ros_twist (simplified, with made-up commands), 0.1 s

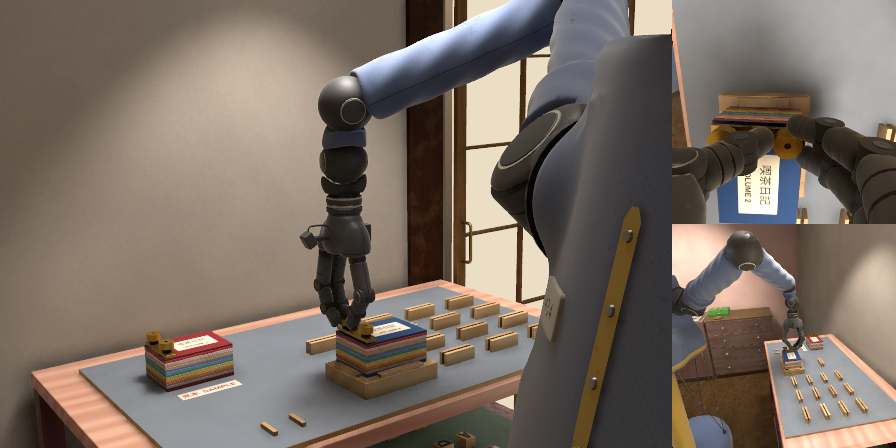R 270 -734 129, 1 0 -100, 47 -88 0, 14, tips 0 -20 176, 15 12 176, -15 21 179. Base. Camera 381 585 552, -7 -98 -20, -100 8 -2

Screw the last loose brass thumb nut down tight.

twist: {linear: {x: 0.000, y: 0.000, z: 0.000}, angular: {x: 0.00, y: 0.00, z: 0.00}}
gripper: {position: 0.020}
thumb: {thumb_x: 0.000, thumb_y: -0.024, thumb_z: -0.004}
index: {index_x: 0.000, index_y: 0.041, index_z: 0.000}
middle: {middle_x: 0.000, middle_y: 0.021, middle_z: -0.004}
cmd_vel: {linear: {x: 0.000, y: 0.000}, angular: {z: 0.00}}
